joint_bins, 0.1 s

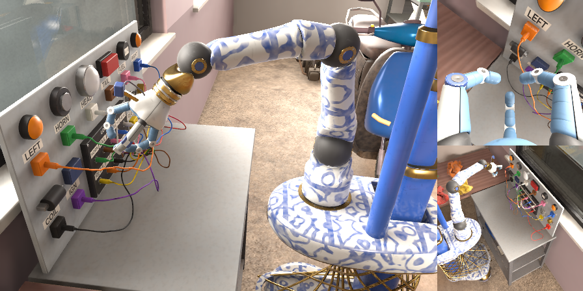R joints -77 15 -54 89 11 38 104, 574 297 316, 66 26 -71, 22 -96 -15, 36, tips 0 -26 133, 22 13 133, -23 12 133. Torso joints 421. Base. Camera 264 972 742, 11 -85 -51, -99 -13 1

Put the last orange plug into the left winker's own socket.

103 109 119 140 92 129 157 66 128 128 128 128 128 128 128 128 128 128 128 128 128
